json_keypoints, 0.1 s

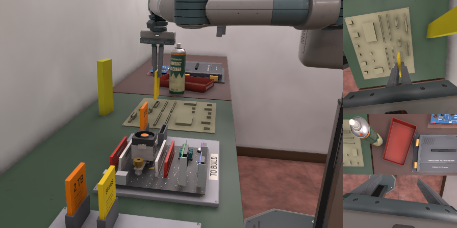R 475 -298 270, 0 0 -100, 0 -100 0, 128. L 659 129 136, 1 0 -100, 99 14 1, 8. Base. Camera 266 1342 411, 25 -91 -33, -96 -27 3
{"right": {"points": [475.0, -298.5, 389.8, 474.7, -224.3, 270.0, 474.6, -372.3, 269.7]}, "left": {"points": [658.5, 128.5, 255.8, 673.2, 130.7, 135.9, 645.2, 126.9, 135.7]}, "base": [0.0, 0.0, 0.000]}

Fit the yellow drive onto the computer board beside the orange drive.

{"right": {"points": [475.0, -298.0, 389.9, 474.6, -224.0, 270.0, 474.6, -372.0, 269.9]}, "left": {"points": [639.1, 179.0, 272.0, 649.4, 180.8, 152.0, 629.5, 178.0, 152.0]}, "base": [-0.1, 0.0, 0.000]}
